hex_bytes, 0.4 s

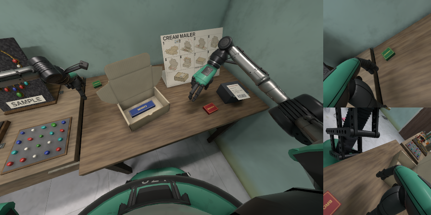R 198 407 380, 0 100 0, -76 0 -66, 96, tips 15 -11 123, 24 102 125, 6 105 125, -10 40 66, -21 39 59. L -401 410 394, 1 100 0, 49 0 -87, 88, tips 15 5 124, 24 -98 126, 7 -98 125, -10 -40 66, -22 -39 60. Base. Head -7 49. Camera 525, 1 82 58, 100 -1 0

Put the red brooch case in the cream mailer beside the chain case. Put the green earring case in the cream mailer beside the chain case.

8008008008008008000008008008008008008008008008008008008008008008005BF8CD7FF8027FE72015C80080080080080080080080080080080080080080080086A7FC72A800800
